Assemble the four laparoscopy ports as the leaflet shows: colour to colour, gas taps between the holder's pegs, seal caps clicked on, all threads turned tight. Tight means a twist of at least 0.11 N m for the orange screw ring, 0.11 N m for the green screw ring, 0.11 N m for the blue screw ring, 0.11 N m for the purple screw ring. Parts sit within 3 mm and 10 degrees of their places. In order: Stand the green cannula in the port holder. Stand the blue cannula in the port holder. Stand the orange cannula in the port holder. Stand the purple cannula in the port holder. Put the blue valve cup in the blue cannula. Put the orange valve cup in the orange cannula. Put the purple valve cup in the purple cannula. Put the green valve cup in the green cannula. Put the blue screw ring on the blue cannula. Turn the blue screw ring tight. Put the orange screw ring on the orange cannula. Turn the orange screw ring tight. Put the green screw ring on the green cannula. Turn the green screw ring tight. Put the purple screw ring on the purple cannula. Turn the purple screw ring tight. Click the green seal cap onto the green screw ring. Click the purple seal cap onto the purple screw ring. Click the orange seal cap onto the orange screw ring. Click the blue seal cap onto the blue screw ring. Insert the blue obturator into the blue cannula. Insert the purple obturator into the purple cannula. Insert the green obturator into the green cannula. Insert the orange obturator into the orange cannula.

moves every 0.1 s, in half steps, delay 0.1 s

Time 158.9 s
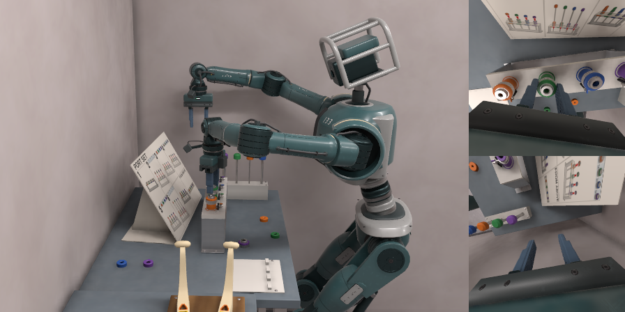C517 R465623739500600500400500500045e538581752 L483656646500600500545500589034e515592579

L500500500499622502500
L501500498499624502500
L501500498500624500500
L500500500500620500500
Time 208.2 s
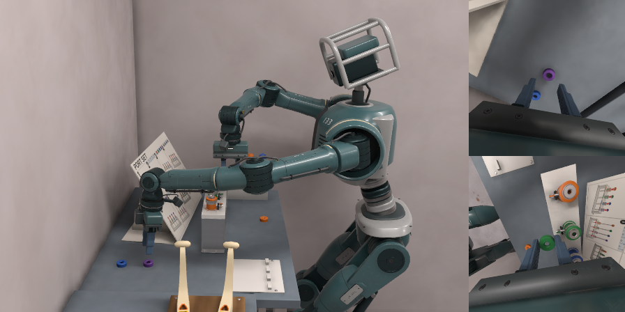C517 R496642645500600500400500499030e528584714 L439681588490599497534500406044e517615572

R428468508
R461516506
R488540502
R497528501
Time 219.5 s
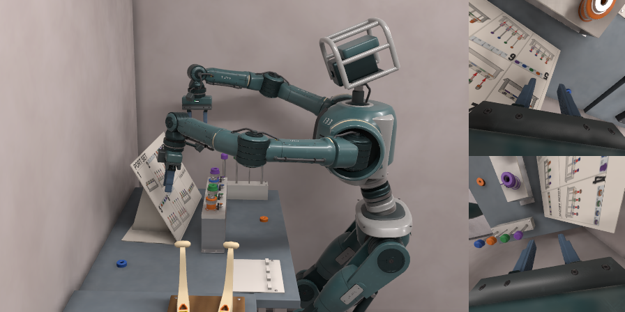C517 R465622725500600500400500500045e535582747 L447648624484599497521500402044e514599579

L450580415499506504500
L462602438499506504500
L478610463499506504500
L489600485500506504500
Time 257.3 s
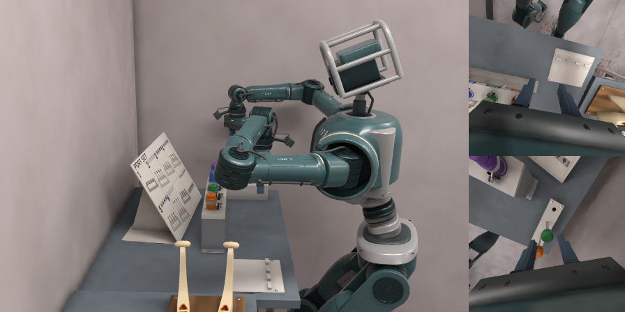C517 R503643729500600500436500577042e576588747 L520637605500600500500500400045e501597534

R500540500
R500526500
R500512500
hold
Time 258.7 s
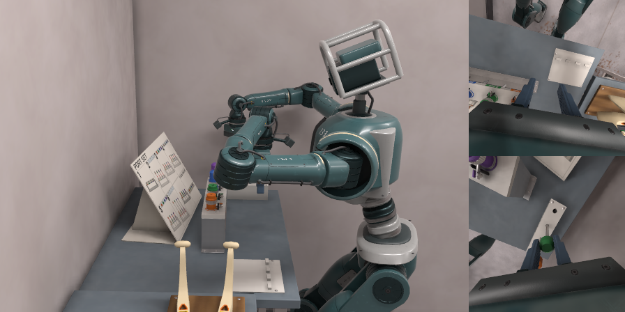C517 R503651729500600500436500577026e576591747 L520637605500600500500500400045e501597534

R500456500
R499434497
R498408493
R494394483e490456483
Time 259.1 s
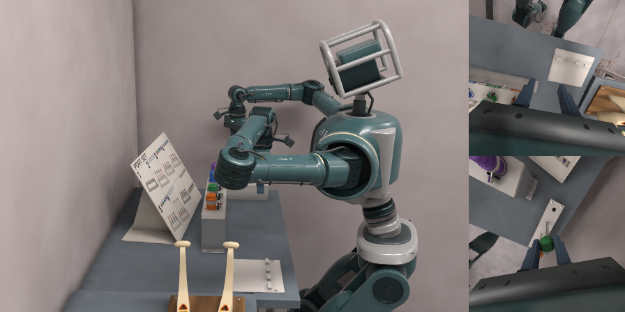C517 R503640728500600500436500577027e576589747 L520637605500600500500500400045e501597534

R486404447e472452474
R478422409e456452463
R471438388
R470444380
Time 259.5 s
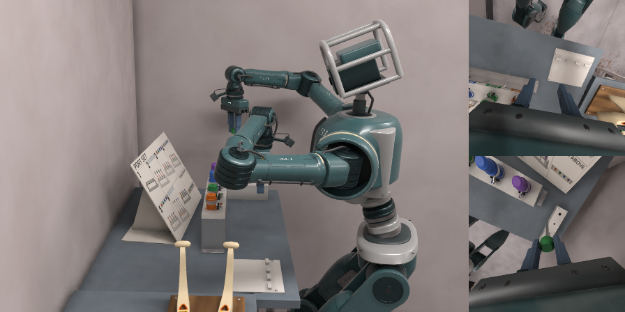C517 R499621715500600500436500577026e571579742 L520637605500600500500500400045e501597534

R470448376
R470450376
R471450379e444460424
R470450380e447460417
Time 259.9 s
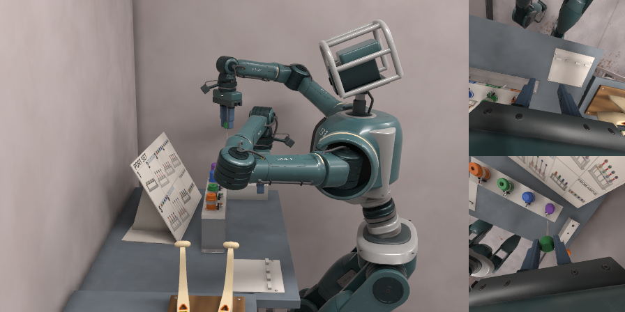C517 R493610688500600500436500577026e558571729 L520637605500600500500500400045e501597534

R471448379e448466408
R471448379e452472399
R470452380e457476392
R471462388e464484391
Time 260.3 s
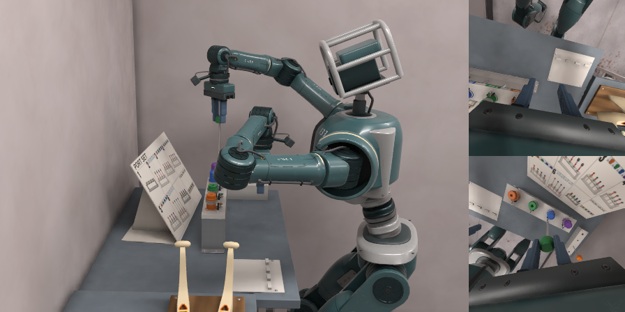C517 R487599663500600500436500577026e547563709 L520637605500600500500500400045e501597534

R480498415
R488536448
R495542481
R500530496
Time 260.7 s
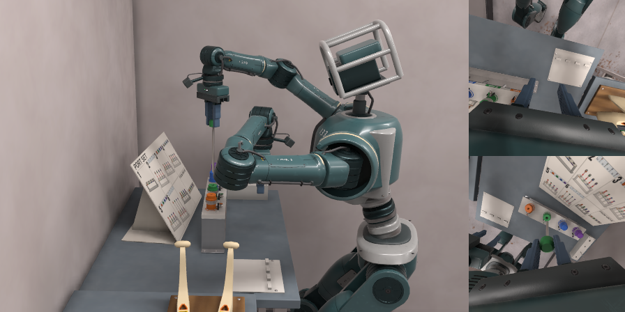C517 R483600647500600500436500577026e540563693 L520637605500600500500500400045e501597534

R500514500
hold
R499502502
hold
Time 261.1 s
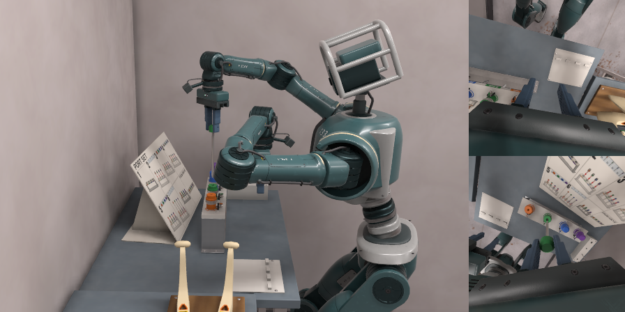C517 R483603647500600500436500577026e540564694 L520637605500600500500500400045e501597534

hold
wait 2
R500514500
R498530499
R498540499
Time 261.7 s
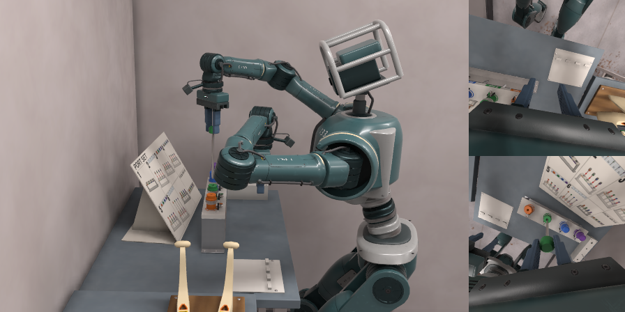C517 R483605647500600500436500577026e539565694 L520637605500600500500500400045e501597534

R500538500
R500528500
R500518500
R500508500
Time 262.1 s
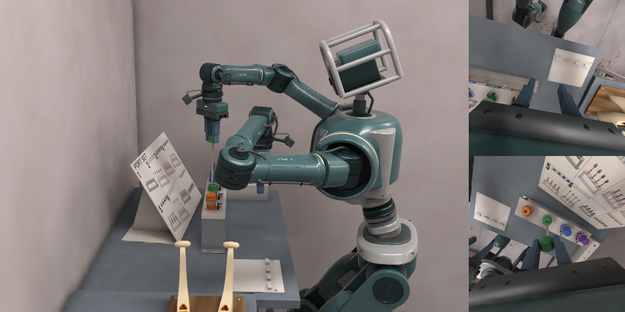C517 R483612647500600500436500577026e538567696 L520637605500600500500500400045e501597534

hold
hold
R500516500
R500536500
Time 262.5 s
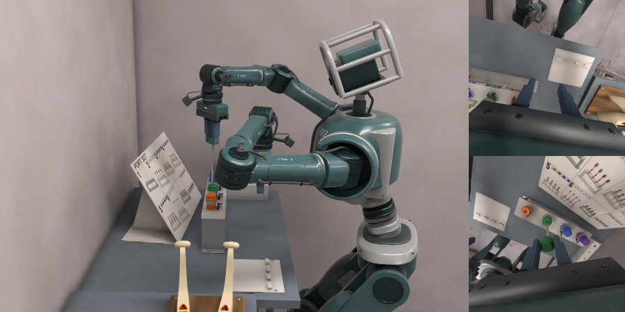C517 R483613647500600500436500577026e538568697 L520637605500600500500500400045e501597534

R500562500
R500584500
R502598501
R500598500
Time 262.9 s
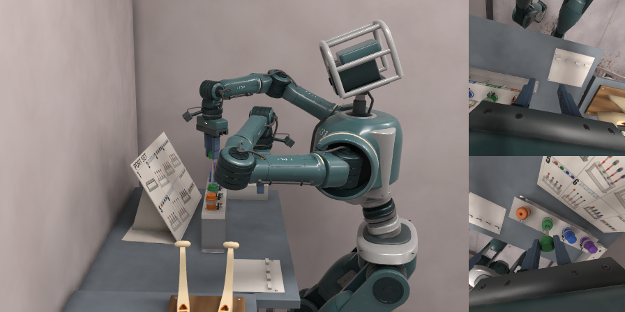C517 R483628647500600500436500577026e536573699 L520637605500600500500500400045e501597534

R500586500e489530506
R501570498
R503550499
R500532500
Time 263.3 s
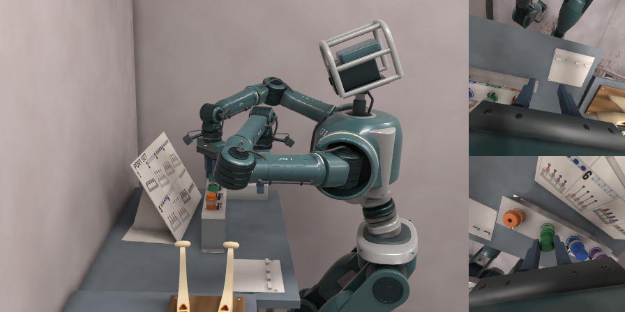C517 R483645647500600500436500577026e534580701 L520637605500600500500500400045e501597534

R500518500
R500508500500500500515
hold
R500500500
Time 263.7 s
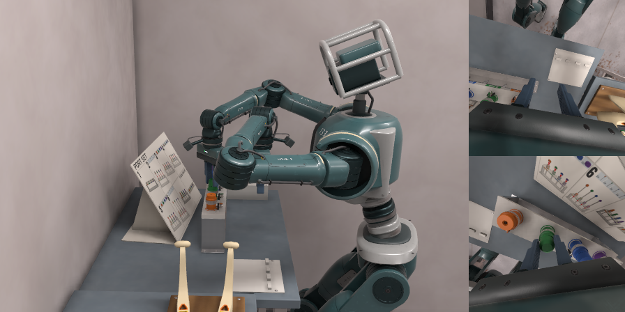C517 R483649647500600500436500577032e533582701 L520637605500600500500500400045e501597534

hold
R500498500
R500490500
R500476500
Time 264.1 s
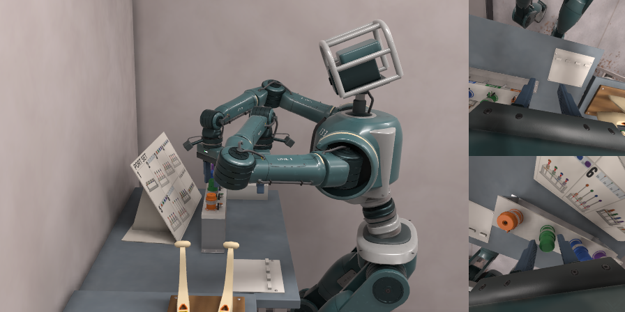C517 R483648647500600500436500577041e533582701 L520637605500600500500500400045e501597534

R502452505
R506432517
R520438553
R535456591
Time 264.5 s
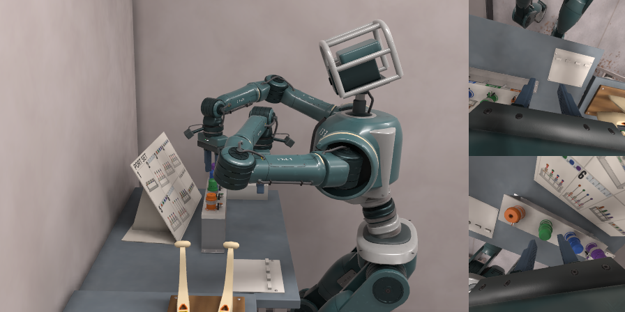C517 R484637649500600500436500577041e535578703 L520637605500600500500500400045e501597534

R546474617
R550482623e574490596
R551484626e580494590
R549484625
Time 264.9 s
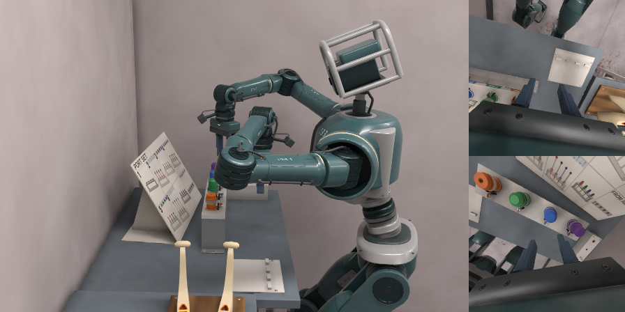C517 R494632674499600500436500577041e548575721 L520637605500600500500500400045e501597534

R549486625
R550488623
R550486623
R549486625e586520549
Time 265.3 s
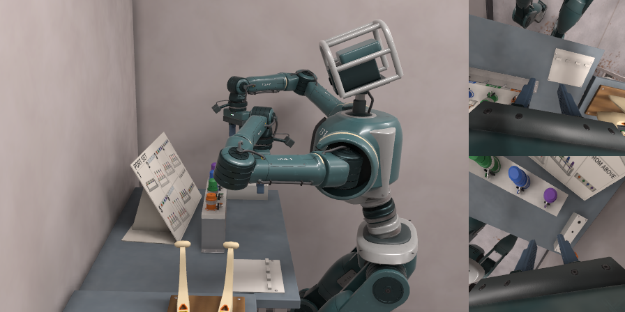C517 R504629700500600500436500577041e566577738 L520637605500600500500500400045e501597534

R548490622e581520539
R545500615e571528532
R533530580e549532524
R516556541e526528515
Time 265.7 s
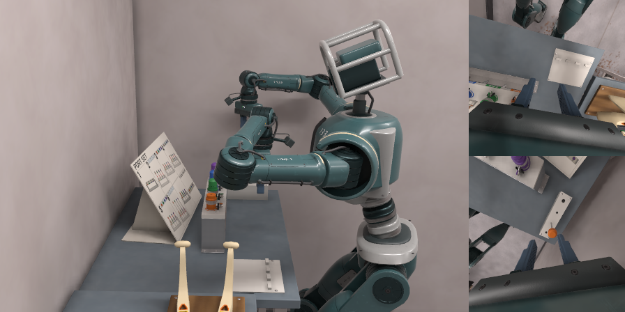C517 R514628725499600500436500577041e584583748 L520637605500600500500500400045e501597534

R506552513e512516507
R501532503e503510503
R500514500
hold
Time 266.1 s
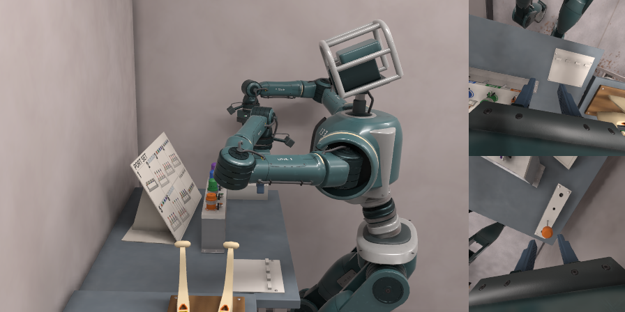C517 R515637728500600500436500577041e588587750 L520637605500600500500500400045e501597534

hold
hold
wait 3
R500520500
R500542500
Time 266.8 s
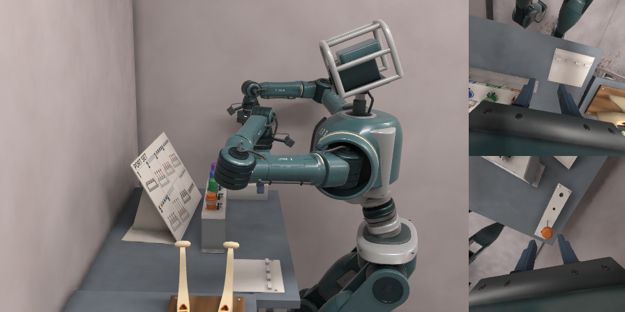C517 R515638728500600500436500577041e588587750 L520637605500600500500500400045e501597534

R500556500
R500556500
R500542500
R500526500
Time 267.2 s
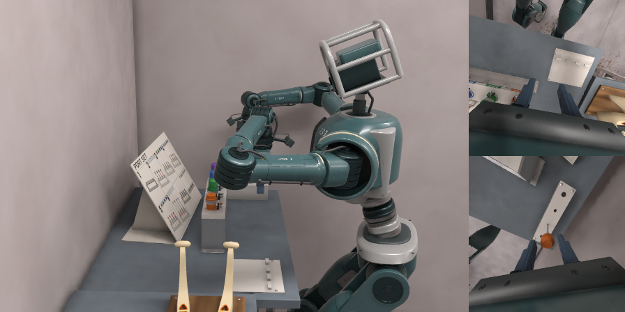C517 R515649728500600500436500577041e587591750 L520637605500600500500500400045e501597534

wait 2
R500500500
hold
R500500500500500500475
hold
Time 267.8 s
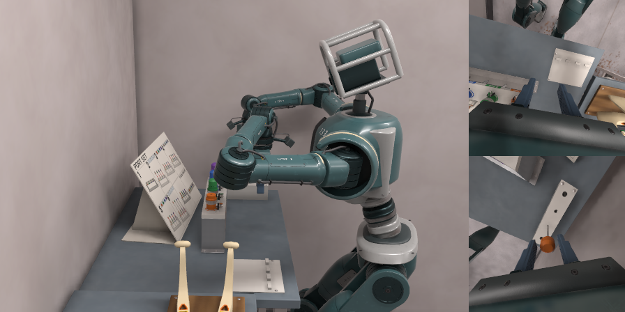C517 R515651728500600500436500577041e587592751 L520637605500600500500500400045e501597534

hold
hold
hold
hold
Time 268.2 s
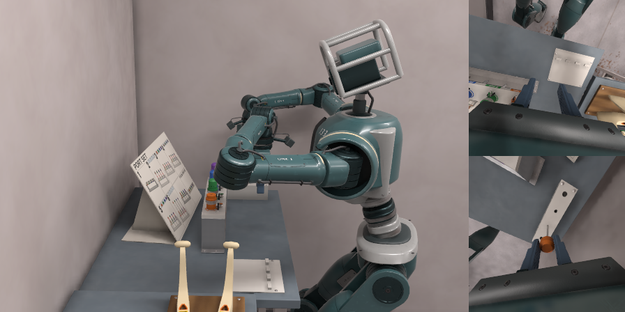C517 R515651728500600500436500577027e587592751 L520637605500600500500500400045e501597534

R500498500
R500488500
R500476500
R500452500
R499428497e500472494
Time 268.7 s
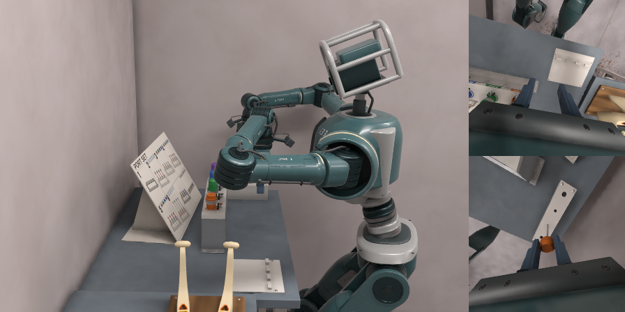C517 R515649728500600500436500577026e587591751 L520637605500600500500500400045e501597534

R496402490e494460489
R491392475
R479410438
R468438401
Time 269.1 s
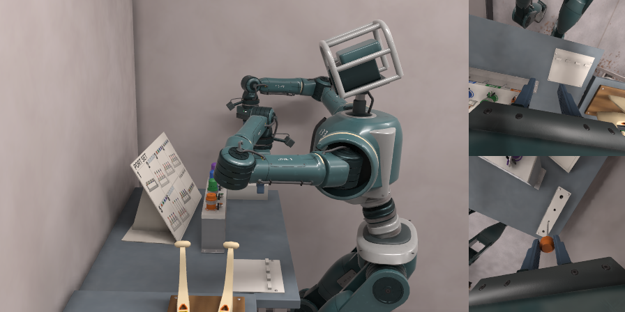C517 R514629726500600500436500577026e586584749 L520637605500600500500500400045e501597534

R461452381e429450457
R461458377e426450447
R461458375e427454439
R461460377e428458433
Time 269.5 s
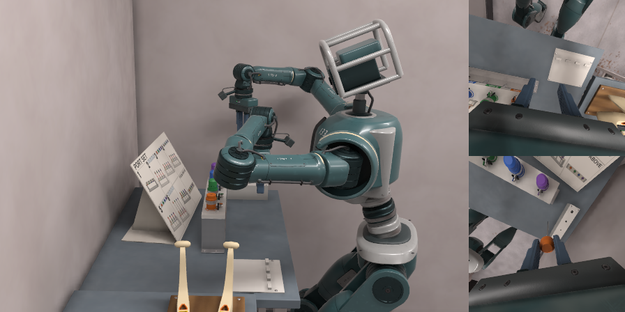C517 R507618702500600501436500577026e572574740 L520637605500600500500500400045e501596534

R461458377e429460424
R460460379e434464418
R461460377e437468408
R461458377e443472400
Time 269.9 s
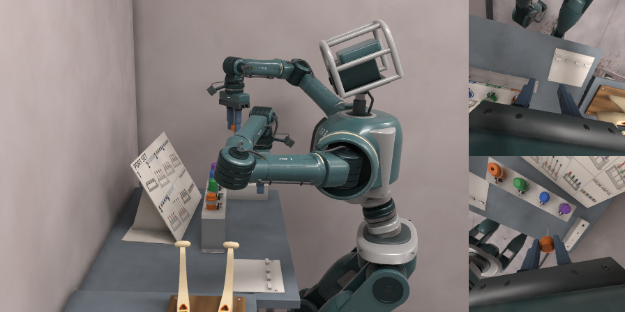C517 R499609676500600500436500577026e556565723 L520637605500600500500500400045e501597534

R461458377e447476391
R461458377
R462460379
R464466380
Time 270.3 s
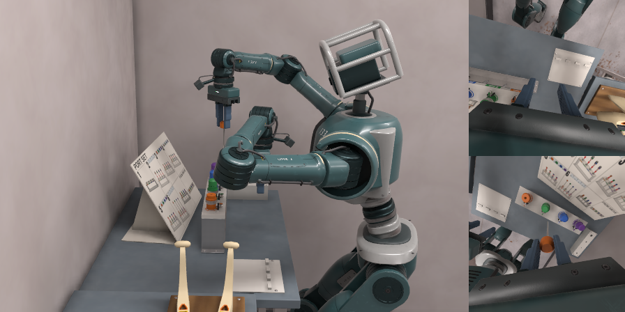C517 R491600650500600500436500577026e545560700 L520637605500600500500500400045e501596534

R468490397
R473518416
R484536453
R495538485
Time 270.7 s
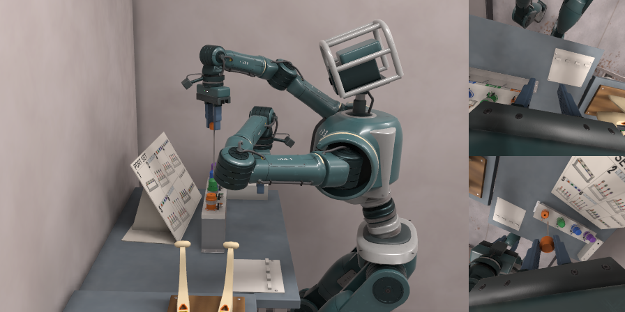C517 R484598627500600500436500577026e538562675 L520637605500600500500500400045e501597534

R499524502
R499510502
hold
hold
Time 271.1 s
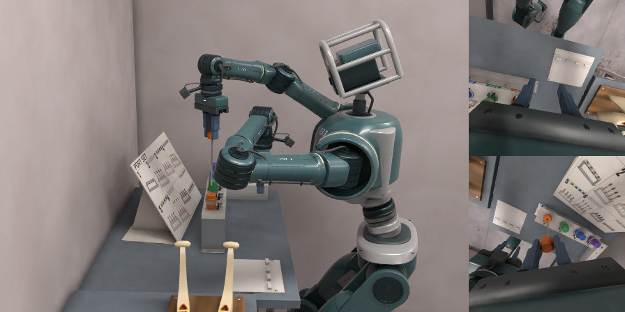C517 R483603625500600500436500577026e537564676 L520637605500600500500500400045e501597534

hold
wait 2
R499514497
R497530497
R496538499
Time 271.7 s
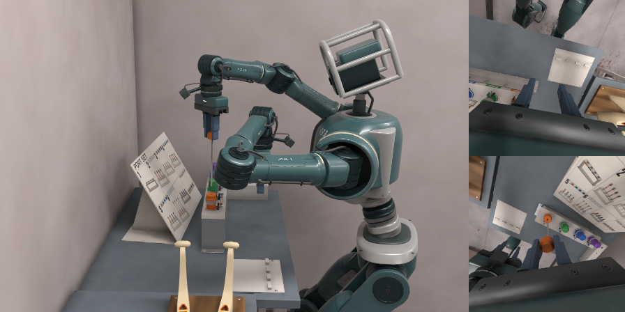C517 R483604625500600500436500577026e537565676 L520637605500600500500500400045e501597534

R498538499
R500530500
R500518500
R500508500
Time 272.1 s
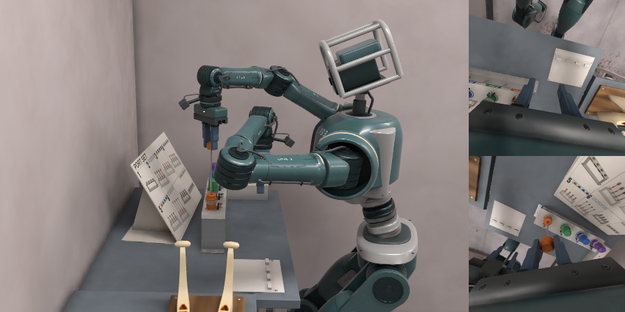C517 R483612625500600500436500577026e535567678 L520637605500600500500500400045e501597534

hold
hold
R500516500
R500536500
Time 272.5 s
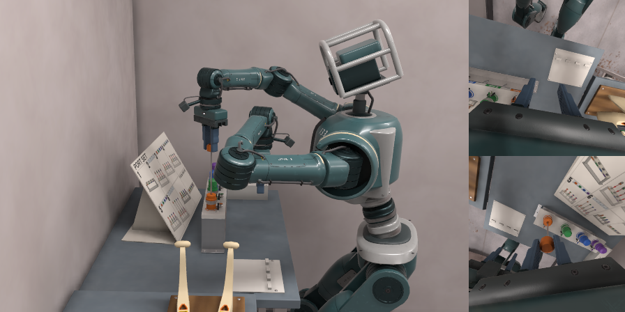C517 R483613625500600500436500577026e535568678 L520637605500600500500500400045e501597534

R500562500e491516512
R500582500e489524513
R501598498e486534514
R501600498e483538510
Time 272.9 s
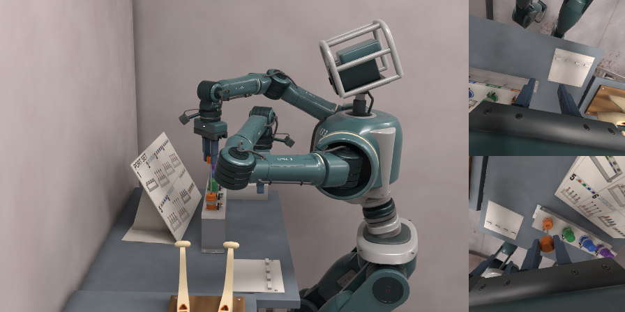C517 R483625625500600500436500577026e533571681 L520637605500600500500500400045e501597534

R500586500e486532507
R502570501
R500550500
R500534500
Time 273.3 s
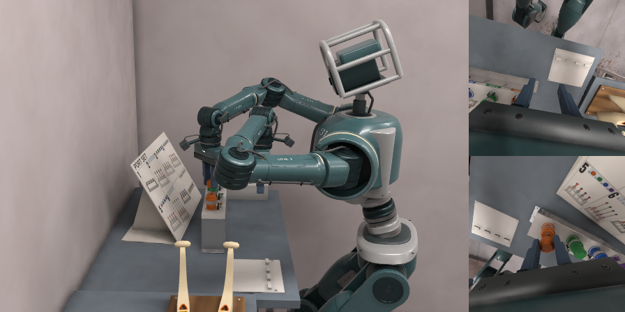C517 R483644625500600500436500577027e530578682 L520637605500600500500500400045e501597534

R501518498
R501508498500500500515
hold
hold
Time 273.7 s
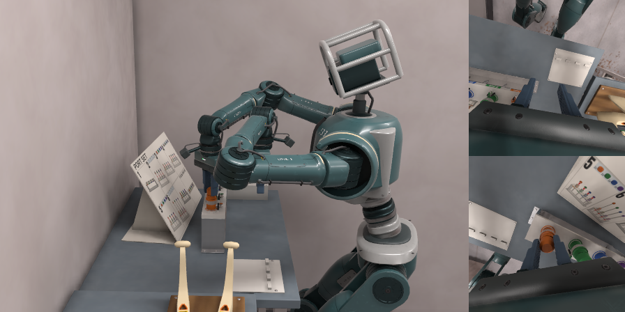C517 R483648625500600500436500577028e529581682 L520637605500600500500500400045e501597534

hold
R500498500
R499488502
R501472503500500500508
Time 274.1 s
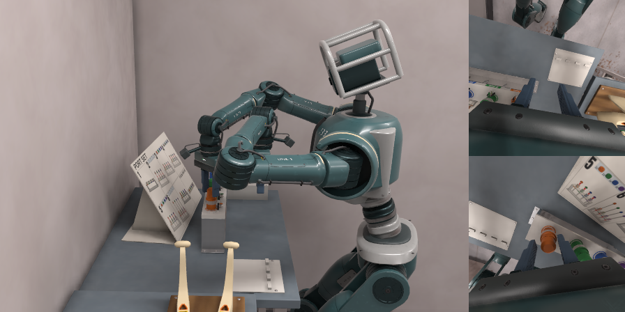C517 R483649625500600500436500577042e529581682 L520637605500600500500500400045e501597534

R504446506
R512424513
R532418539
R555422567
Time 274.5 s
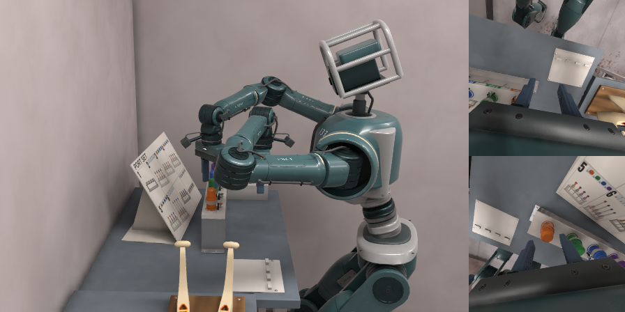C517 R484638626500600500436500577050e532576684 L520637605500600500500500400045e501597534

R570428584
R575436588
R569452581
R561474569e555480573
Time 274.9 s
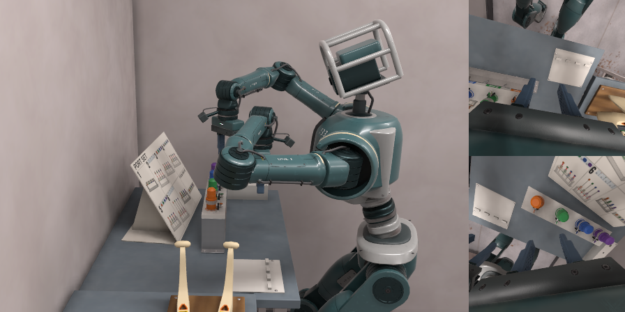C517 R497622642499600500436500577050e542565703 L520637605500600500500500400045e501597534

R539502543e532492543
R516522519
R502522505
R500510500
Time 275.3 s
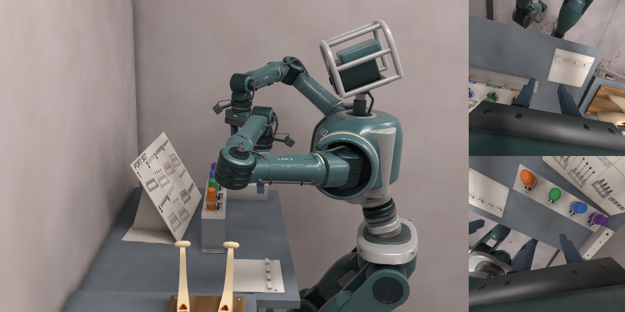C517 R506621652500600500436500577050e549563713 L520637605500600500500500400045e501597534

hold
hold
hold
hold
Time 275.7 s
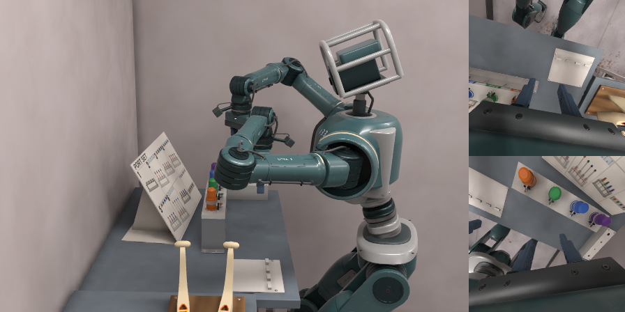C517 R506622652500600500436500577050e549564713 L520637605500600500500500400045e501597534

hold
hold
hold
hold
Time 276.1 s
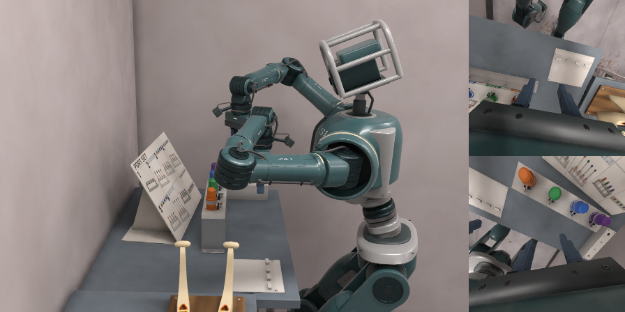C517 R506622652500600500436500577050e549564713 L520637605500600500500500400045e501597534

hold
hold
hold
hold
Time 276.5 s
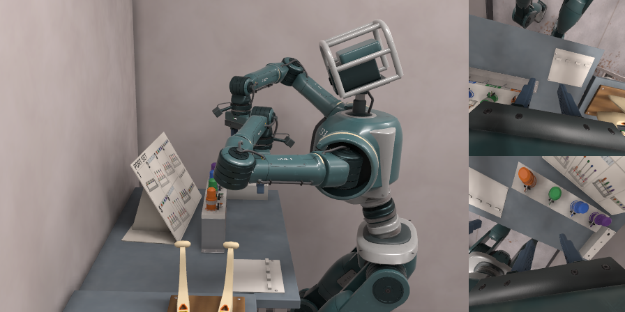C517 R506622652500600500436500577050e549564713 L520637605500600500500500400045e501597534

done
